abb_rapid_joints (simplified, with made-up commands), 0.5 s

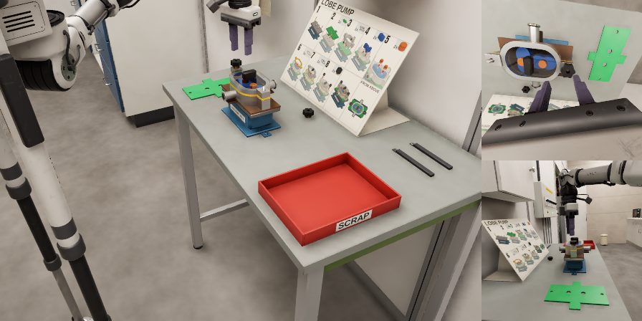R joints -36 102 79 96 77 100 118, 742 -116 192, 0 0 -100, 0 100 0, 44. Torso joints 607. Camera -76 -941 633, 56 58 -58, 70 -71 -3
MoveAbsJ [-36.1,101.7,78.9,95.5,77.0,99.7,118.4], v10, fine, tool0;
g_MoveTo 43.6;
Set_torso [607.2];

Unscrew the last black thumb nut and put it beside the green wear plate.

MoveAbsJ [-38.7,102.7,79.8,97.8,75.9,98.4,139.7], v40, fine, tool0;
